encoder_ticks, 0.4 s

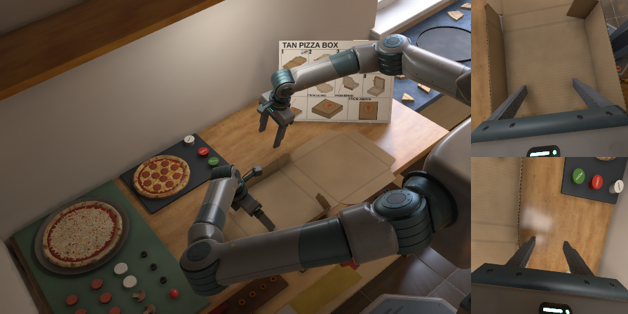R joints 86 6 -99 68 -99 69 -23, 743 46 84, 22 8 -97, 97 -5 22, 72. L joints 66 58 -85 105 -89 64 -50, 547 263 18, -1 -38 -92, -100 4 0, 120. Torso joints 716. Base. Camera -256 834 1279, 59 -38 -71, -61 -79 -9
3029,2117,918,2817,916,2837,1783,72,2802,2705,1086,3242,1036,2772,1482,120,716,0,0,2048

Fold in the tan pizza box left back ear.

2996,2136,897,2869,885,2815,1828,72,2795,2702,1080,3238,1025,2765,1484,120,715,0,0,2048
